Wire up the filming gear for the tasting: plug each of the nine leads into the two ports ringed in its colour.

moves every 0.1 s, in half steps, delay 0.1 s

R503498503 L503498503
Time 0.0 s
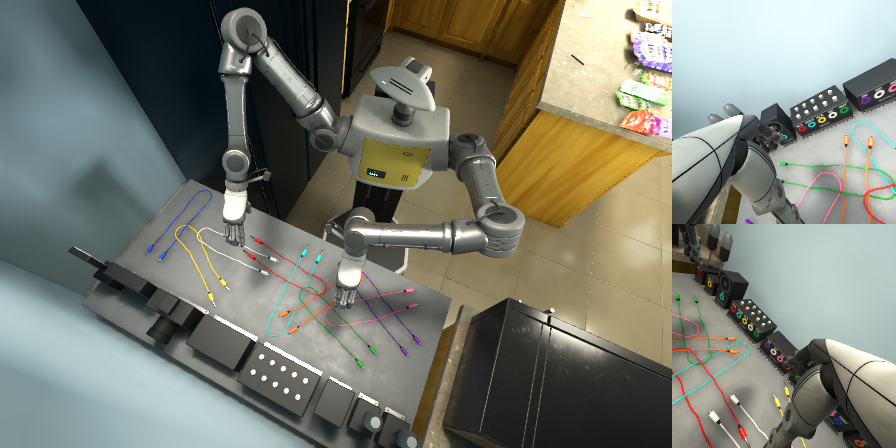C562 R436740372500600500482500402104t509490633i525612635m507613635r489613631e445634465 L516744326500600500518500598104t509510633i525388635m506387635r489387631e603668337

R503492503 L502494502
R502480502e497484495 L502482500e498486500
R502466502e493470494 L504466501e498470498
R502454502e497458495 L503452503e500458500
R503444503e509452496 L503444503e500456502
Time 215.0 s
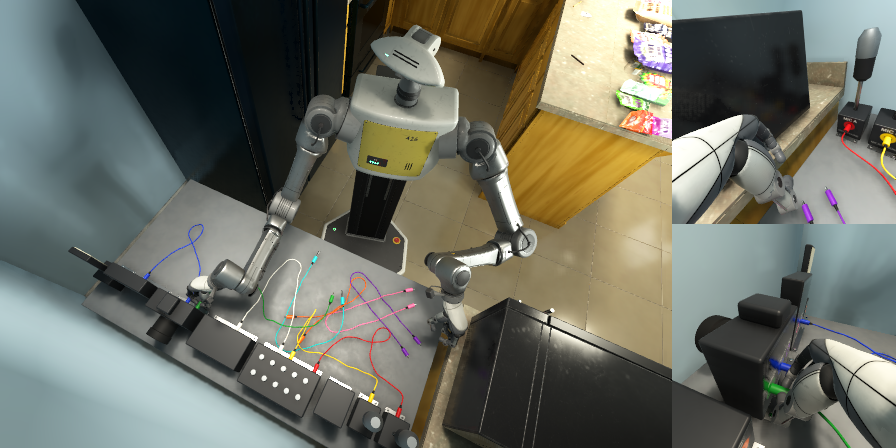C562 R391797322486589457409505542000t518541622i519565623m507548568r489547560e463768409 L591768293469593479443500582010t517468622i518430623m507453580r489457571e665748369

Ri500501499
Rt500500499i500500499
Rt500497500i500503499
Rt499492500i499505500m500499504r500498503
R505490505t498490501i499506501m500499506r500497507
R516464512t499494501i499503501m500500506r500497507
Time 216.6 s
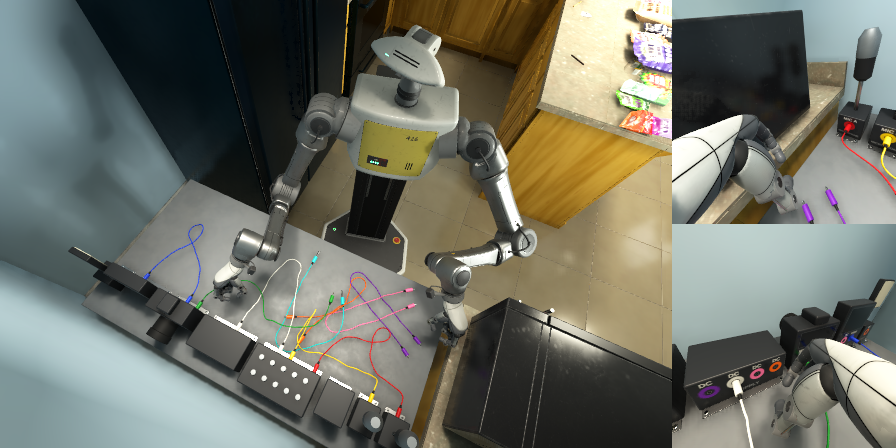C562 R427784324521589460409503459010t517532622i518570623m507547580r489543571e459773435 L591768293469593479443500582010t517468622i518430623m507453580r489457571e665748369

R568496497498434498500e450478532
R567496494497432497500
R565498494497432497500
R565498492497434497500
R565496492498434498500
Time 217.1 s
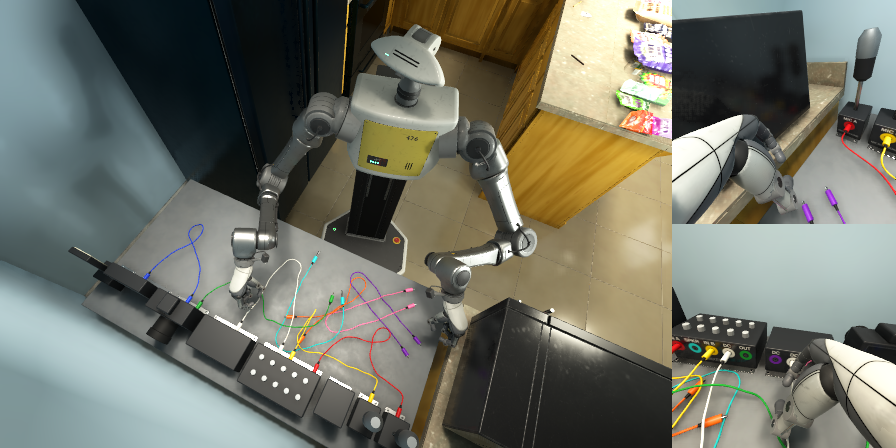C562 R444784323540589477445503417010t517532622i518570623m507547580r489543571e448767441 L591768293469593479443500582010t517468622i518430623m507453580r489457571e665748369

R567496492498434498500
R567496492499434496500
R567498492499434496500
R567498492498434498500
R571500493498434498500e487474428
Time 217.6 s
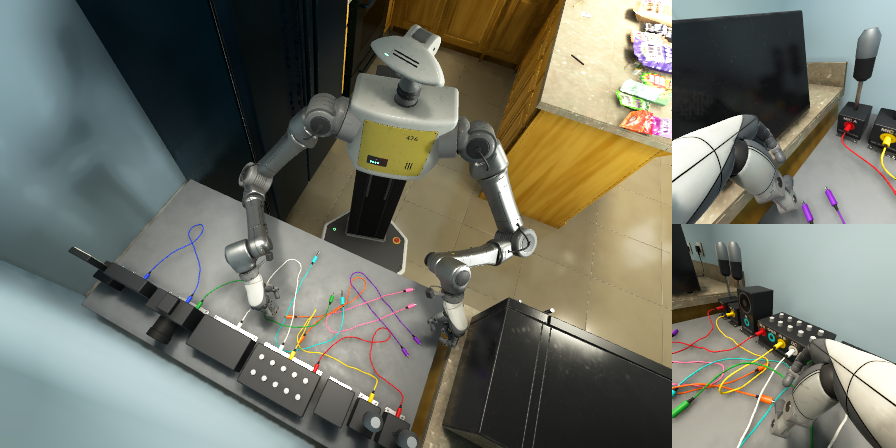C562 R463784321547588504504502400010t517532622i518570623m507547580r489543571e435757433 L591768293469593479443500582010t517468622i518430623m507453580r489457571e665748369

R574502492499434496500e502480418
R575506492499434496500e512480410
R577510493500434498500e523480407
R581514494500434498500
R582518492500436498500
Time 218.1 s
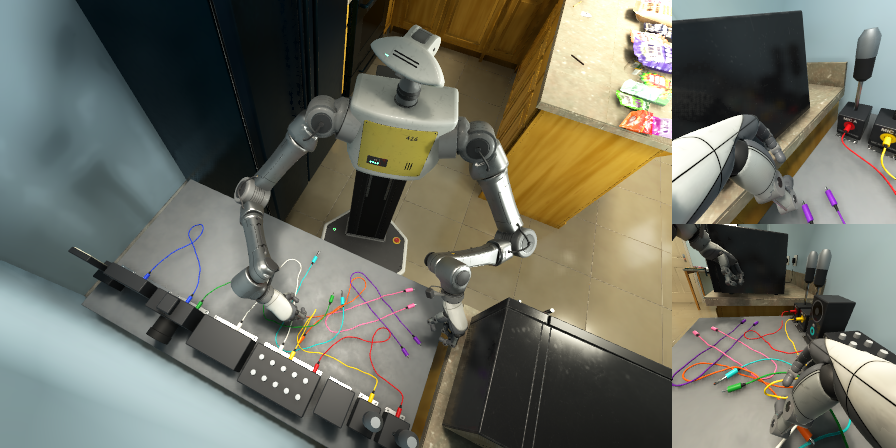C562 R485788320536587533566501425010t517532622i518570623m507547580r489543571e437750407 L591768293469593479443500582010t517468622i518430623m507453580r489457571e665748369

R583522494500438498500
R579524495500444498500
R568520497500456498500
R554514498500468500500
R529508500500482500500
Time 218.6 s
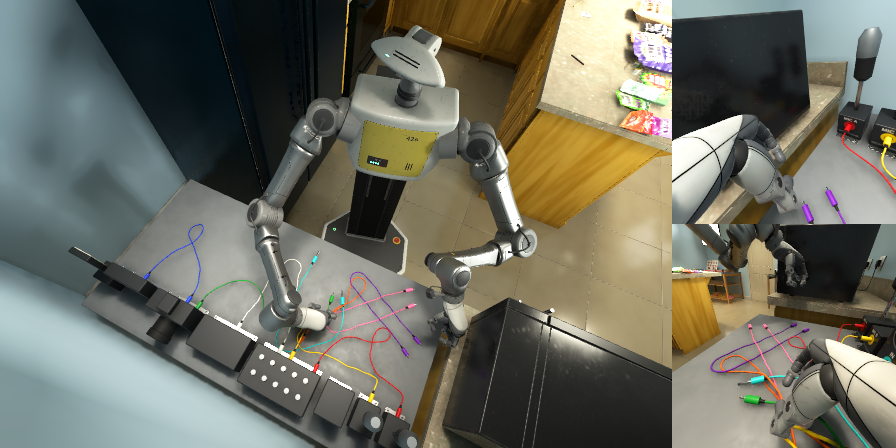C562 R503793318520586547592500462010t517532622i518570623m507547580r489543571e449747389 L592768293469593479443500582010t517468622i518430623m507453580r489457571e665748369

hold
R499498504
hold
R501502506
R508520526498496502500
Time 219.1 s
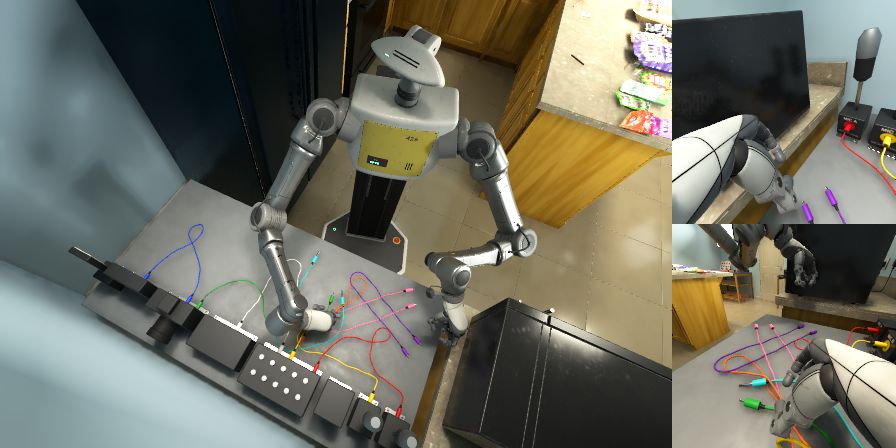C562 R505795319517586548594500466010t517532622i518570623m507547580r489543571e452747385 L591768293469593479443500582010t517468622i518430623m507453580r489457571e665748369

R514534546498492502500
R513536550498492500500
R511532541500494500500
R506530526500496500500
R503528513
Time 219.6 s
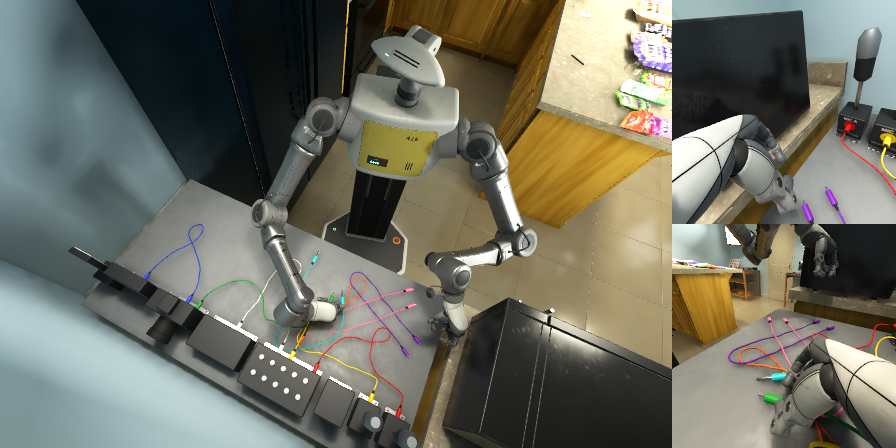C562 R508804329514587548596500472010t517532622i518570623m507547580r489543571e452753392 L592768293469593479443500582010t517468622i518430623m507453580r489457571e665748369

R501522504
R502518502
hold
R499500504
hold
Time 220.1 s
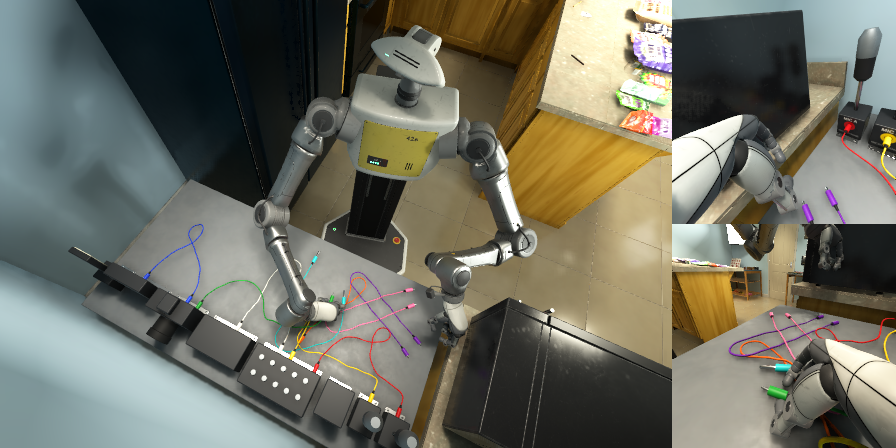C562 R508808329514587548596500472010t517532622i518570623m507547580r489543571e453754393 L591768293469593479443500582010t517468622i518430623m507453580r489457571e665748369

hold
hold
hold
hold
R499500504
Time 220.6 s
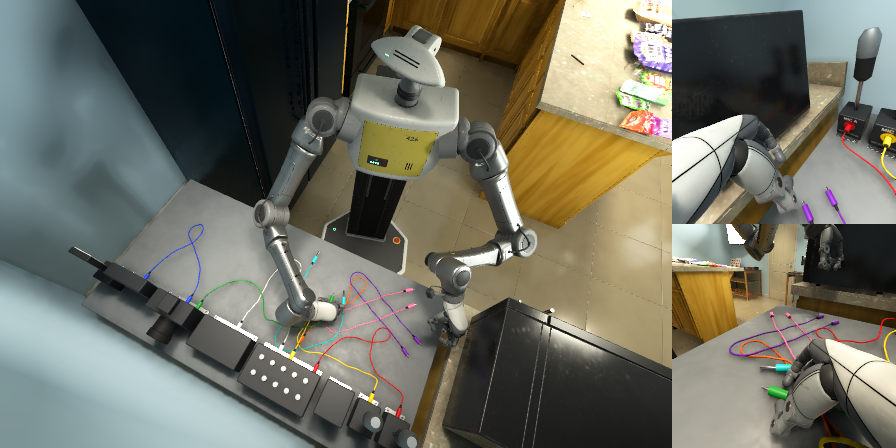C562 R508808329514587548596500472010t517532622i518570623m507547580r489543571e453754393 L592768293469593479443500582010t517468622i518430623m507453580r489457571e665748369

hold
hold
hold
Rt500504500i500497500
R500498502502498500500t501505500i501495500
hold
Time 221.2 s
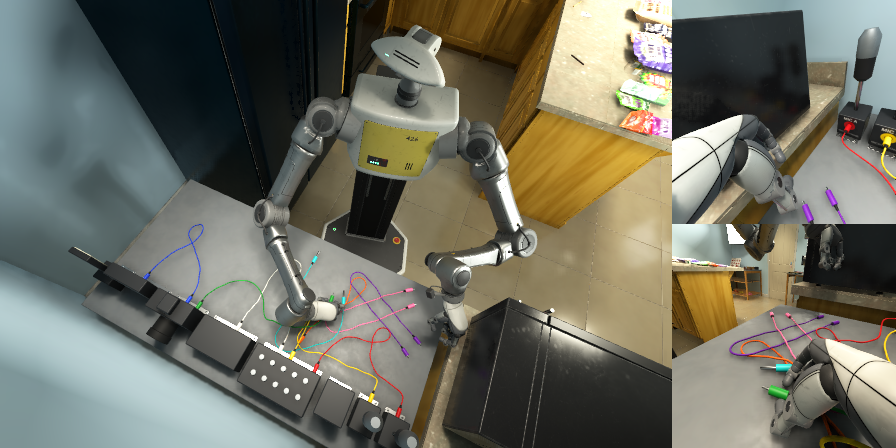C562 R508808330513587548596500472008t517534622i518569624m507547580r489543571e453754392 L592768293469593479443500582010t517468622i518430623m507453580r489457571e665748369

Rt501505500i501495500
Rt501505500i500495500
Rt500501500i500499500
Rt502516494i503484492m500500499r500500498
Rt504531484i507470480m500500496r500500497
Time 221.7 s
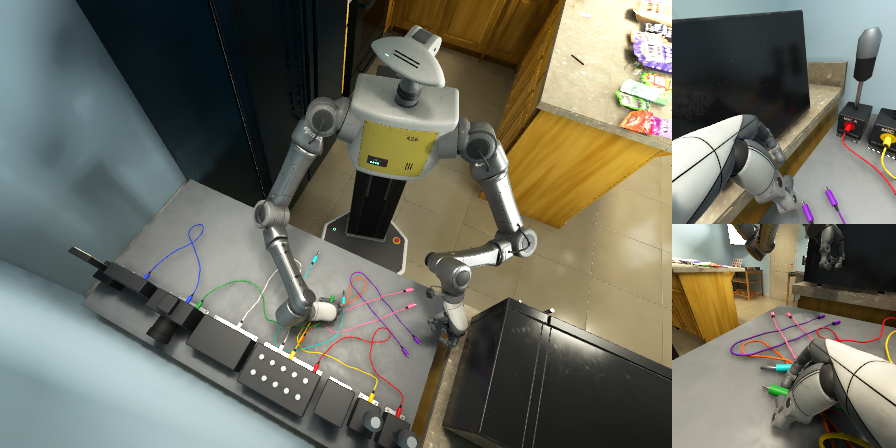C562 R508808330513586548596501473002t518538623i519565624m507547580r489543571e453754392 L592768293469593479443500582010t517468622i518430623m507453580r489457571e665748369

Rt506541474i509463469r500500497
Rt506539475m500500497r500500497
Rt506539475i509464470m500500497r500500497
Rt505536477m500500497r500500497
R500496502t505535477m500500497r500500497
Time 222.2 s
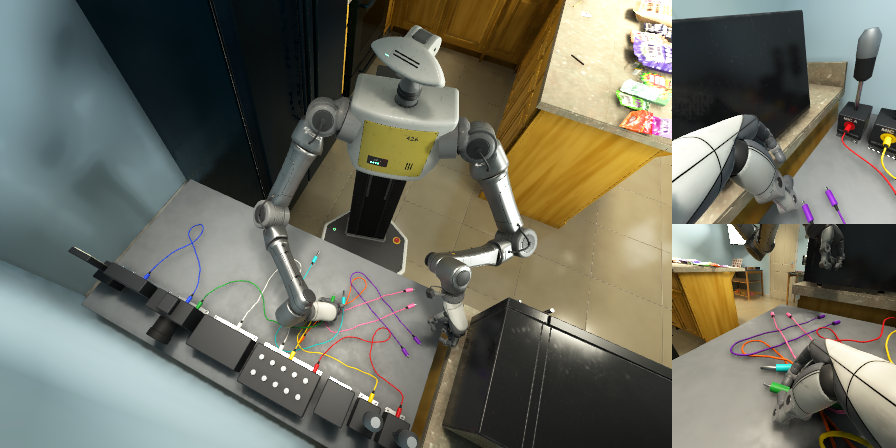C562 R508808330513586548596501473000t519544621i519566623m507547575r489544567e453754392 L592768293469593479443500582010t517468622i518430623m507453580r489457571e665748369

R500484502500500498500t505534477m500500497r500501497
R500468502t505535477m500500497r500501497
R500452502t505534477m500500497r500501497
R500442502t505534477m500500497
R500438502t505534477m500501498r500501498
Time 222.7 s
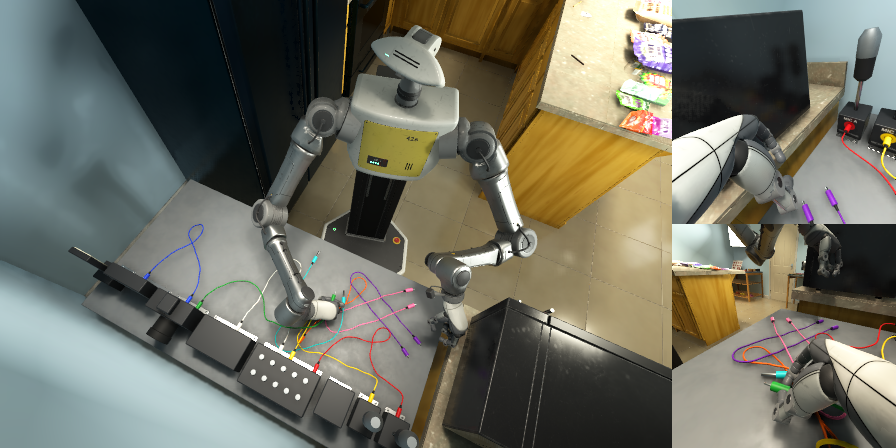C562 R508802330514586548596500473000t519545621i518567623m507547570r489545562e451752392 L591768293469593479443500582010t517468622i518430623m507453580r489457571e665748369

R500436502t505534477m500501498
R500442502t505534477m500501499r500502499
R502454502t505534477
R500474502500500500500t505534477
Rt505534477
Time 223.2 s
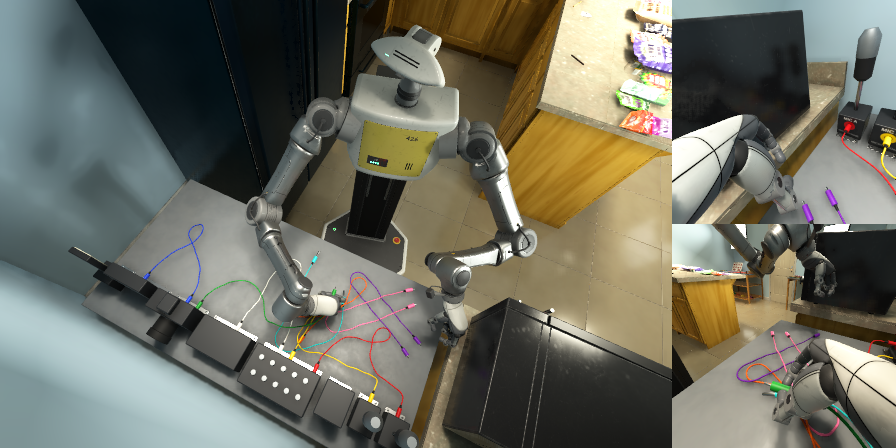C562 R508786330514587548596500473000t519545621i518567623m507548568r489547560e447748391 L592768293469593479443500582010t517468622i518430623m507453580r489457571e665748369

R500498502t505534477
Rt505534477
Rt505534477 B500499499
Rt505534477 B499494490
Rt505534477 B497484473
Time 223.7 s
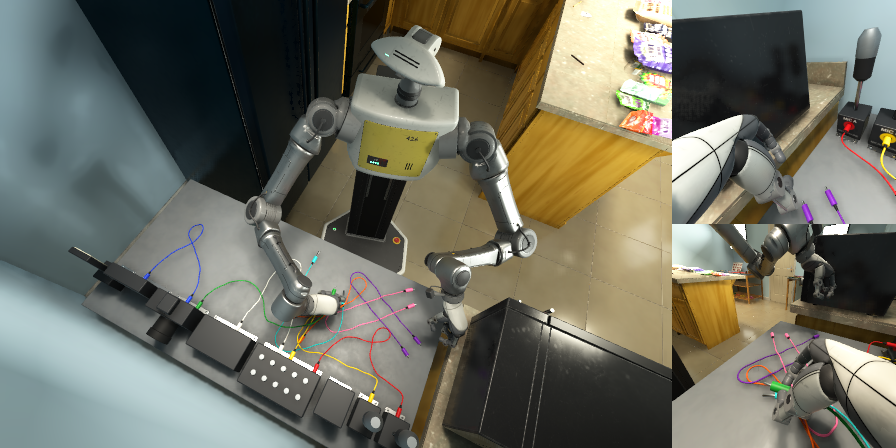C562 R507786330514586548596500472000t519545621i518567623m507548568r489547560e445748393 L589768293468593479444500583010t517468622i518430623m507453580r489457571e663748368

Rt505534477 B495473456
Rt505534477 B494466445
Rt505534477 B494464441
Rt505534477 B494466444
Rt505534477 B495472454
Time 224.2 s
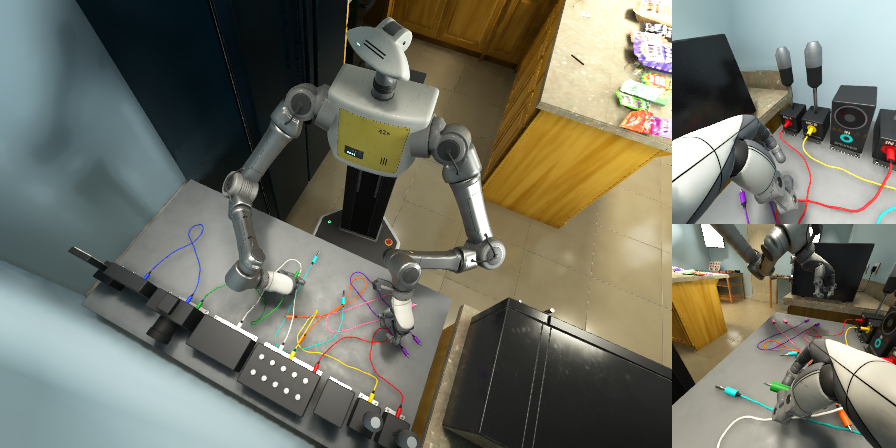C562 R469786348523586545589500455000t519545621i518567623m507548568r489547560e425748417 L544768297466593485460500592010t517468622i518430623m507453580r489457571e636748358

Rt505534477 L510500500500500502500 B497483470
Rt505534477 B498494488
Rt505534477
Rt505534477
Rt505534477
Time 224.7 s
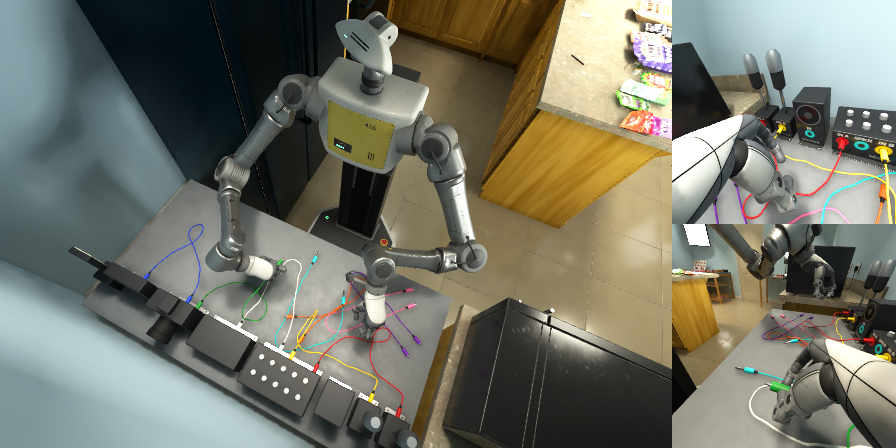C562 R458786357526586543586500449000t519545621i518567623m507548568r489547560e415748433 L529768300464593488467500594010t517468622i518430623m507453580r489457571e620748355

Rt505534477
Rt505534477
Rt505534477
Rt505534477
Rt505534477
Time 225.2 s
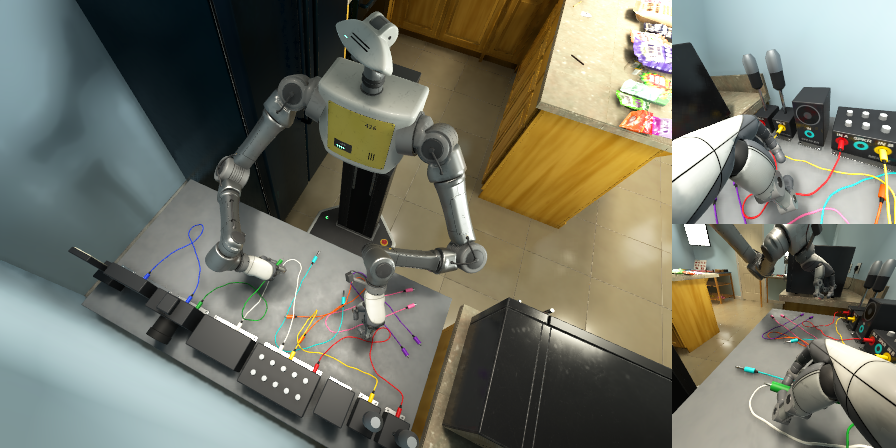C562 R458786357526586543586500449000t519545621i518567623m507548568r489547560e415748433 L529768301464593488467500594010t517468622i518430623m507453580r489457571e620748355

Rt505534477
R500498500500504500500t505534477
R501496486502518502500t505534477
R502494472502534502500t505534477
R502494464503548505500t505534477
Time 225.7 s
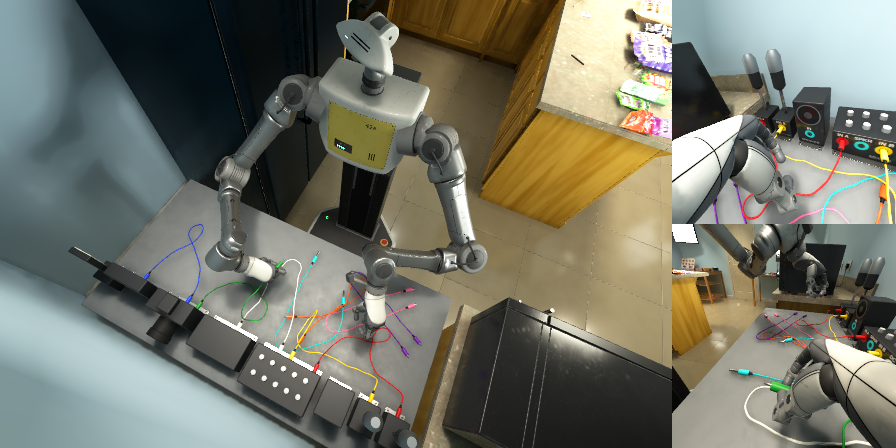C562 R458785354530586540578501438000t519545621i518567623m507548568r489547560e415749434 L529768301464593488467500594010t517468622i518430623m507453580r489457571e620748355

R503496460505558505500t505534477
R503494460505564505500t505534477
R502496462505566505500t505534477
R502496464505566503500t505534477
R504498464506566501500t505534477e537536517
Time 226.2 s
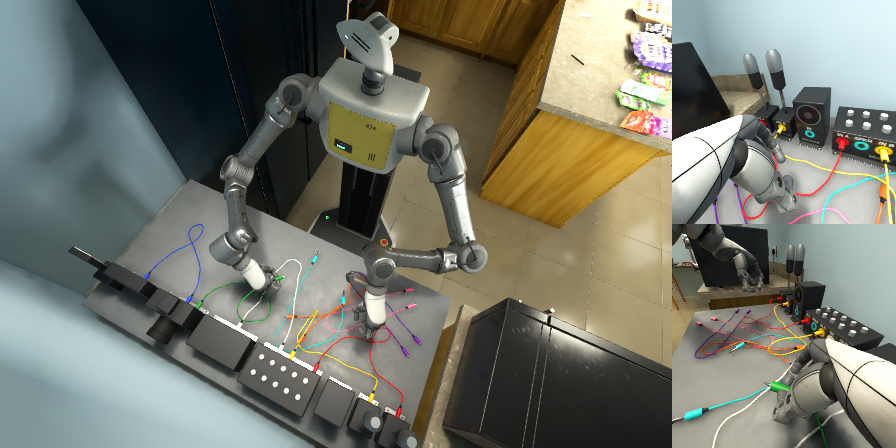C562 R459784343544586525537509407000t519545621i518567623m507548568r489547560e417753438 L529768301464593488467500594010t517468622i518430623m507453580r489457571e620748355

R506498464506566501500t505534477
R505498466506568501500t505534477
R505498468506566501500t505534477
R505500468506566501500t505534477
R507500469506566499500t505534477
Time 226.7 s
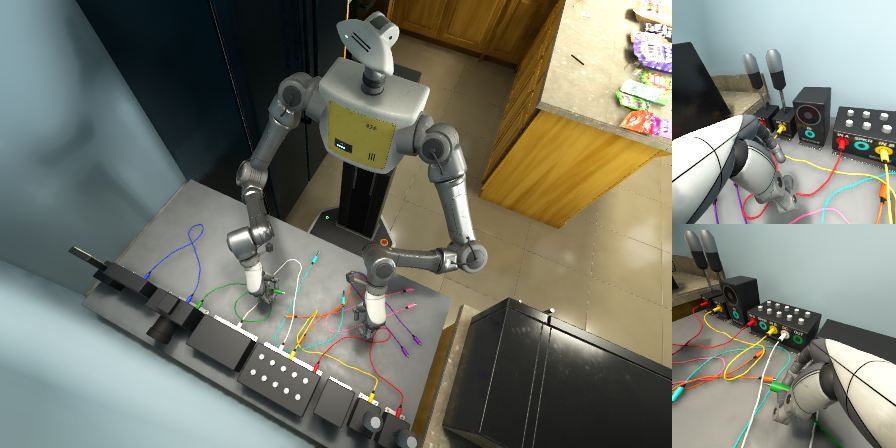C562 R460784331552585498470516406000t519545621i518567623m507548568r489547560e432765440 L529768301464593488467500594010t517468622i518430623m507453580r489457571e620748355

R507500467507566497500t505534477
R507502467507568497500t505534477
R509504469507568497500t505534477e549506466
R509506469505566497500t505534477e513490462
R505506466503566495500t505534477e502480455
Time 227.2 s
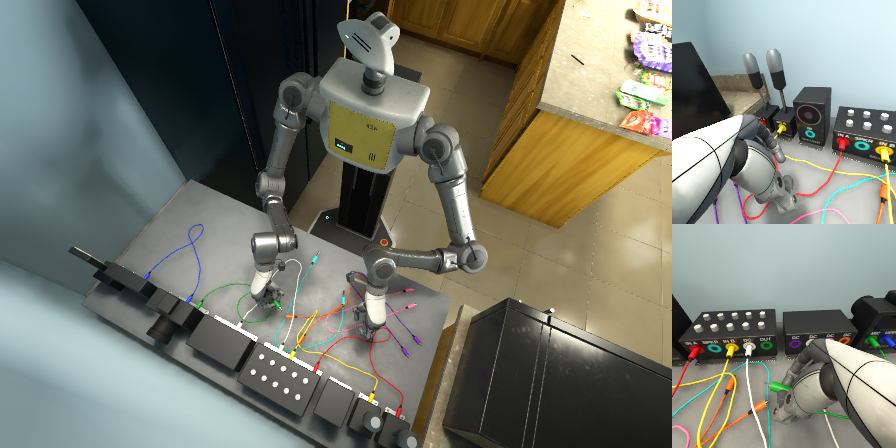C562 R461785320546584471421523443000t519545621i518567623m507548568r489547560e446768432 L529768300464593488467500594010t517468622i518430623m507453580r489457571e620748355

R505508466503566495500t505534477e503474448
R507512467503566495500t505534477e505470440
R507514467501566494500t505534477e510468435
R508518465502564492500t505534477e521466433
R504520464500564492500t505534477e547470435
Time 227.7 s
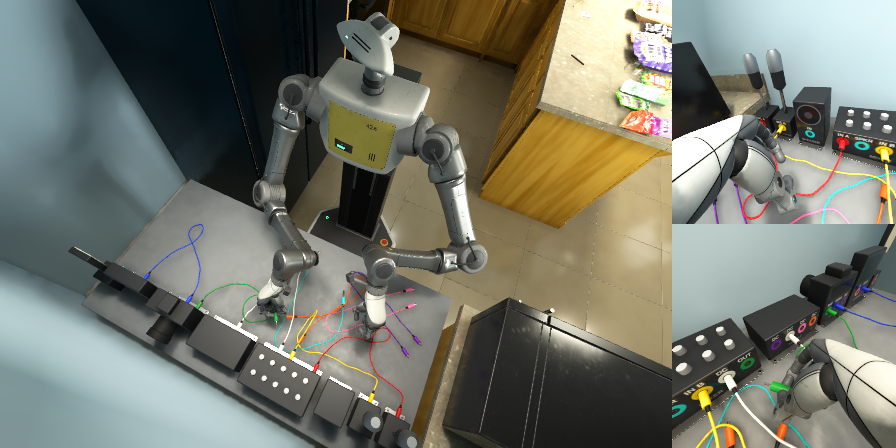C562 R462789309526583450404529499000t519545621i518567623m507548568r489547560e449761417 L529768300464593488467500594010t517468622i518430623m507453580r489457571e620749355

R502522466499562494500t505534477e566476441
R499522469499554494500t505534477e567476447
R496522470499542496500t505534477e554472453
R490524469498526498500t505534477e532470458
R488522473498512500500t505534477e512470466
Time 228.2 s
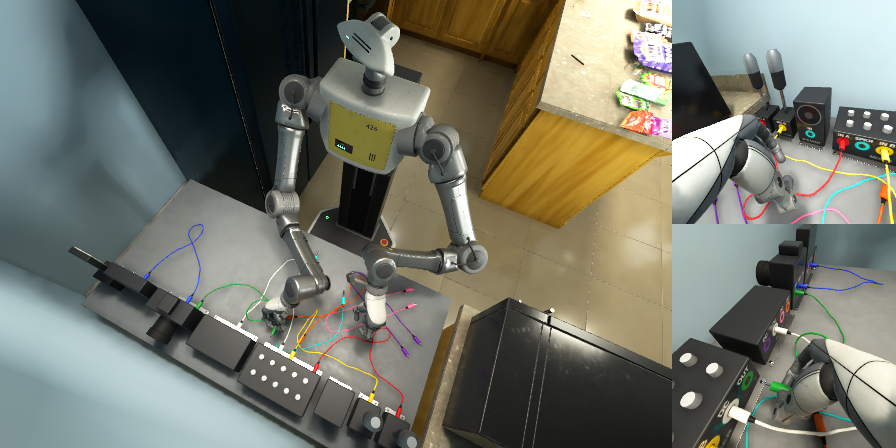C562 R461796299506582442415534540000t519545621i518567623m507548568r489547560e463754403 L529768300464593488467500594010t517468622i518430623m507453580r489457571e620749355

R489512485t505534477e500480480
Rt505534477
Rt505534477
Rt505534477
R500498502t505534477
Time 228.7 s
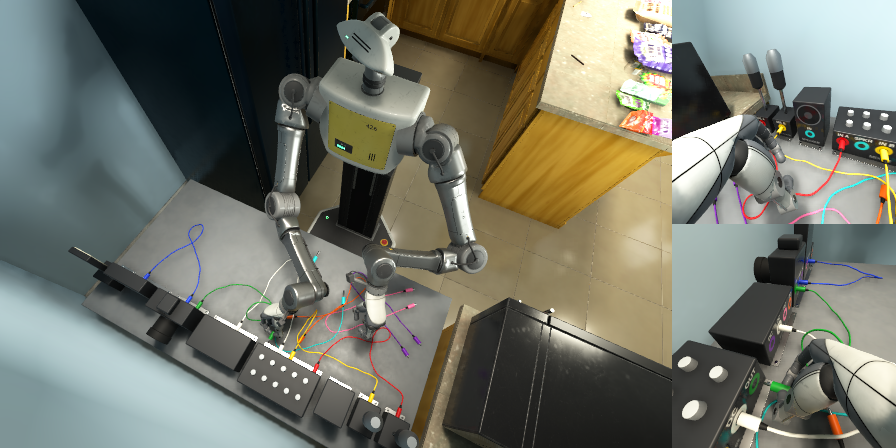C562 R459798297505581442415534541000t519545621i518567623m507548568r489547560e463752401 L529768301464593488467500594010t517468622i518430623m507453580r489457571e620748355

Rt505534477
R498496498500498500500t505534477
R500494490500496500500t505534477
R499494487498496500500t505534477
R498498491t505534477
R497498495t505534477
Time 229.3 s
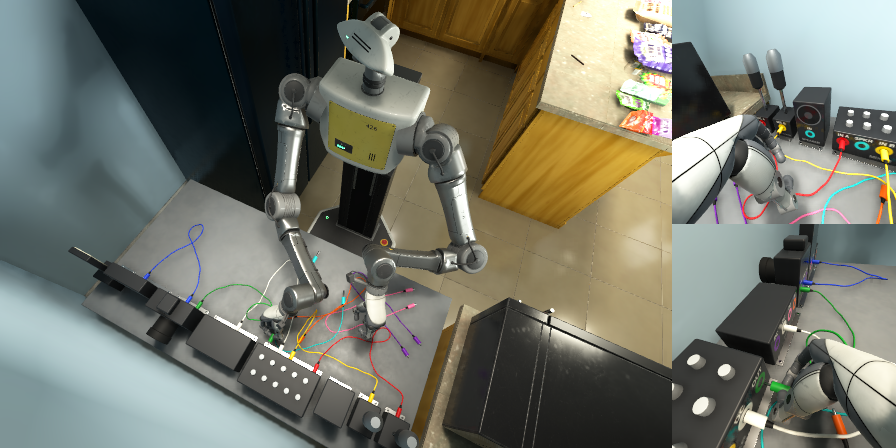C562 R459797294506581442414534539000t519545621i518567623m507548568r489547560e463750399 L529768300464593488467500594010t517468622i518430623m507453580r489457571e620748355

R497498497500500500500t505534477
R495498495t505534477
R493496492t505534477e495484485
R495498493t505534477e493484486
Rt505534477
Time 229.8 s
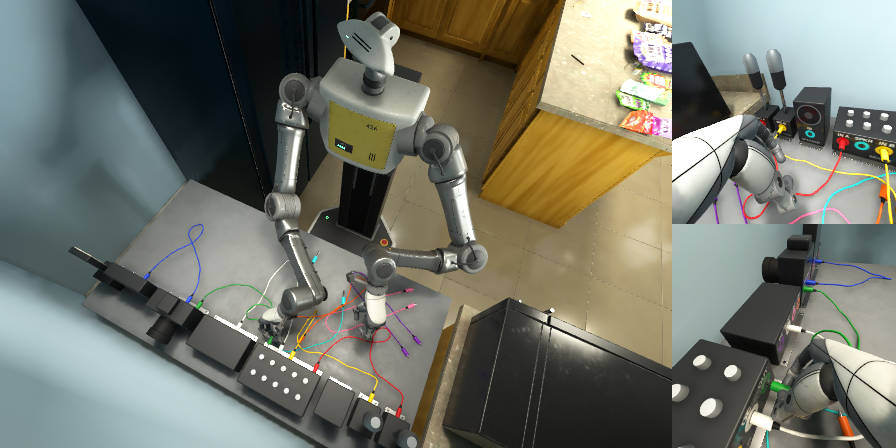C562 R458797292506581442414534539000t519545621i518567623m507548568r489547560e462748398 L529768301464593487467500594010t517468622i518430623m507453580r489457571e620749355

Rt505534477
Rt505534477
R498498502t505534477
R496498499t505534477
R495498495t505534477
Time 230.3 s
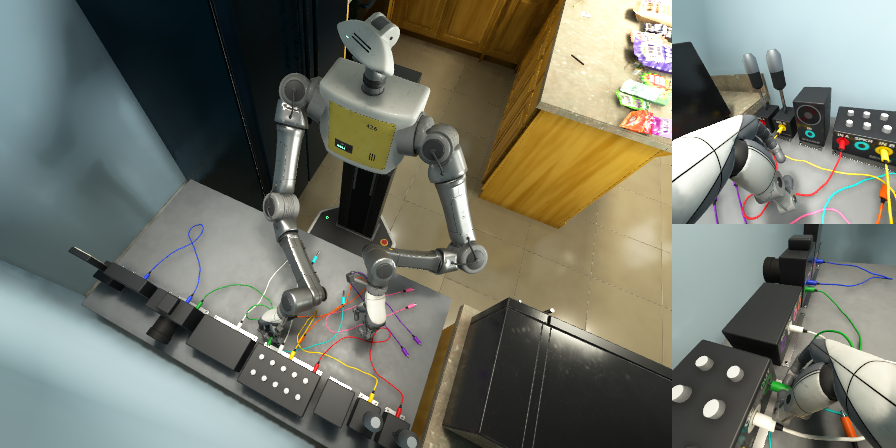C562 R458797291506581442414534539000t519545620i518567623m507548568r489547560e462748397 L529768300464593488467500594010t517468622i518430623m507453580r489457571e620749355

R492498490t505534477
R490498488t505534477
R489498483t505534478
R488500481t505534478i510460472
R489500483t505534478e498480483
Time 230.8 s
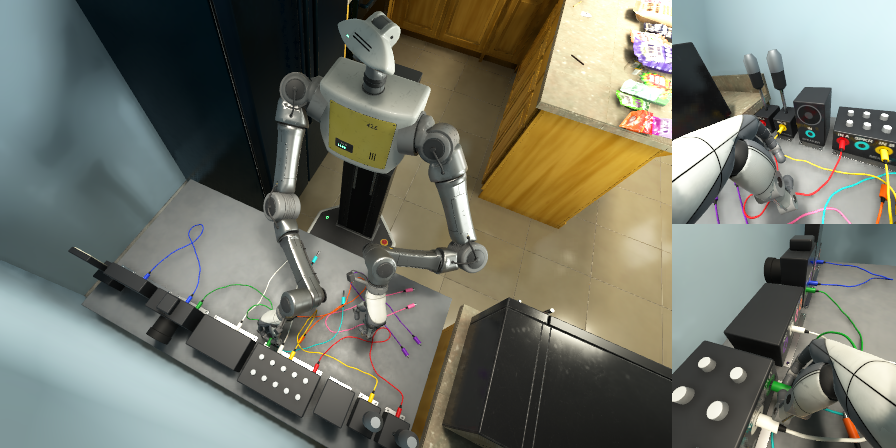C562 R457797290506581442415534539000t519545620i518567622m507548568r489547560e463745395 L529768301464593487467500594010t517468622i518430623m507453580r489457571e620748355

Rt505534478e495484487
Rt505534478
Rt505534478
Rt505534478
R492496492t505534478
R495496497t505533478
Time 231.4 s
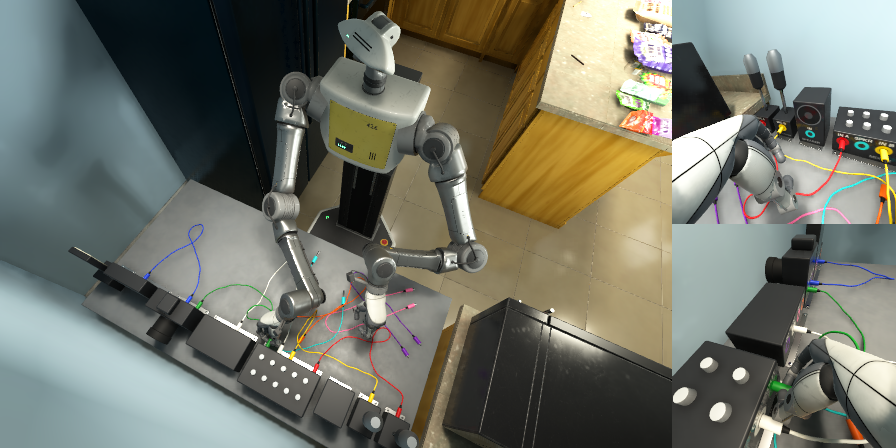C562 R457797290506581442415534539000t519545620i518568622m507548568r489547560e462745395 L529768301464593487467500594010t517468622i518430623m507453580r489457571e619749355

R498498502t505533478
R499498504t505533478
R499498506t505533478
Rt505533478
Rt504533479i509460473
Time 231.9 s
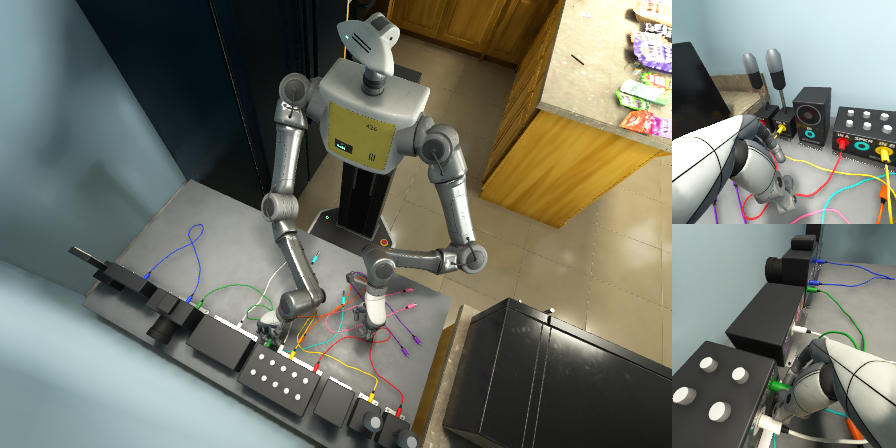C562 R457797290506581442414534539000t519545620i518568622m507548568r489547560e461746396 L529768300464593488467500594010t517468622i518430623m507453580r489457571e620749355

Rt503529482i508463477
R499498504t503525485i507466481m500501498r500501499
Rt502520489i506470485r500501498
Rt501515492i504475489
R499498506t501515493i504477490
Rt502519491i505474487m500500501r500500501
Rt503524487i505471482
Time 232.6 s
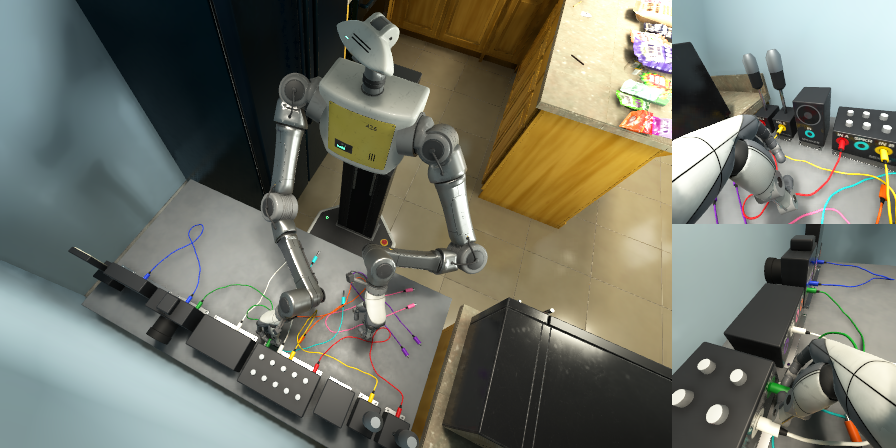C562 R457797291506581442415534539000t518543621i520565624m507549566r489547559e461746396 L529768301464593488467500594010t517468622i518430623m507453580r489457571e620749355

Rt503528484i506468479r500499501
Rt504532481i508466475
Rt503529483i507468478
Rt501513494i503485493
R503498505498500502500t500499500i500499500r500501500
Ri499500500
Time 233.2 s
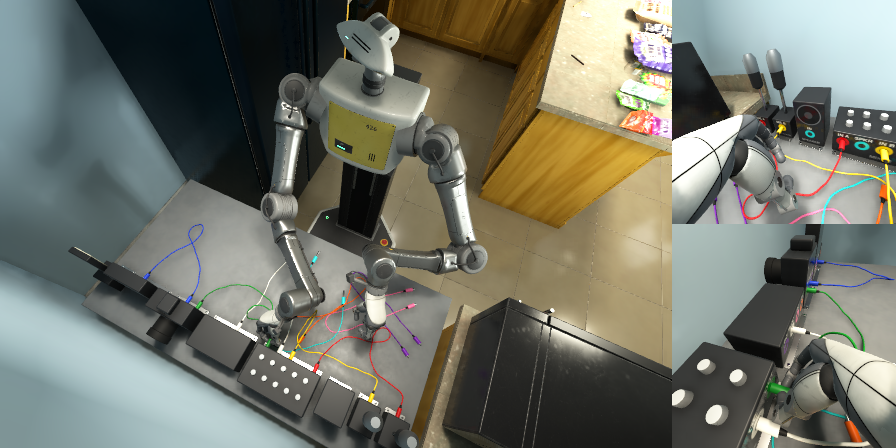C562 R457797290506581442414534539000t518542621i519565624m507549567r489547560e461746396 L529768300464593488467500594010t517468622i518430623m507453580r489457571e620749355

Rt500499500i499500500
Rt500499500i500500499
Rt500498500i500501500
Rt499493500i500504499m500499503r500499502
R499496504t499492500i500504499m500499506r500498505
R503474515500500498500m500500507r500499505
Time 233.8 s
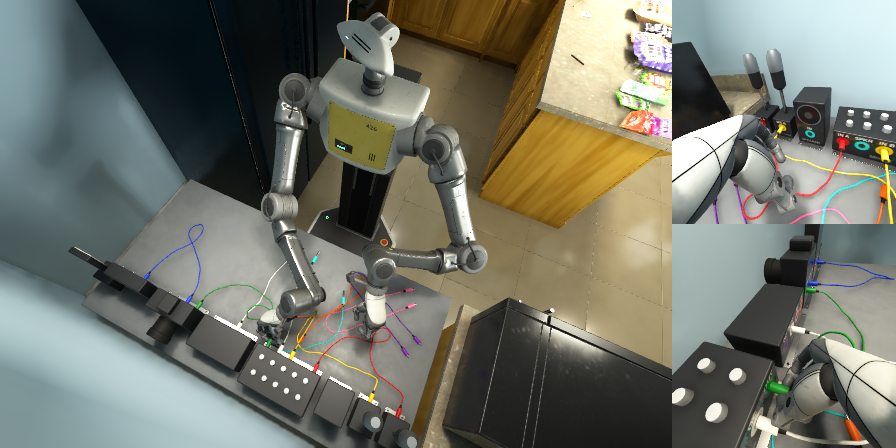C562 R457797291506581441414534539005t518538622i518569624m507549567r489547560e461747397 L529768300464593488467500594010t517468622i518430623m507453580r489457571e620749355

R507448532i499500500m500500506r500499506
R518440555t500499501i500498501m500500506r500499506
R529446574502500500500m500499505e484530535
R534458577i500498500m500499504r500498504e490530535
R531472571e498528534
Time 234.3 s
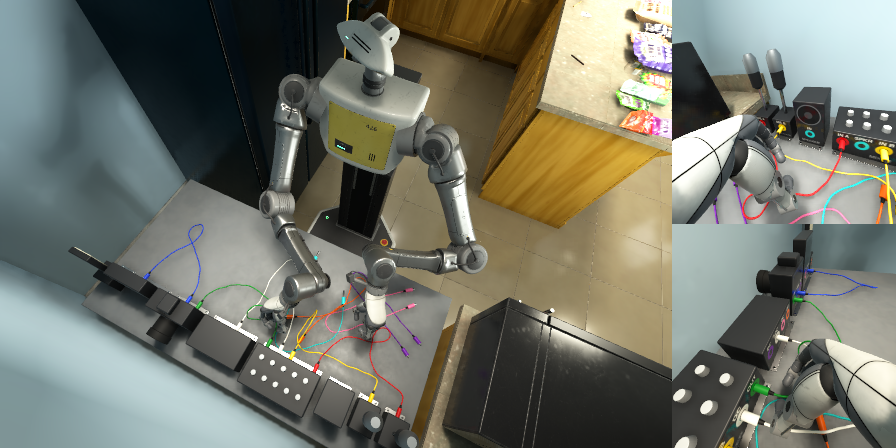C562 R463785303506581441414535538011t517532622i518570624m507548578r489545570e457755406 L529768301464593488467500594010t517468622i518430623m507453580r489457571e620749355

R519486545e502518521
R506496518m500500501
hold
hold
hold
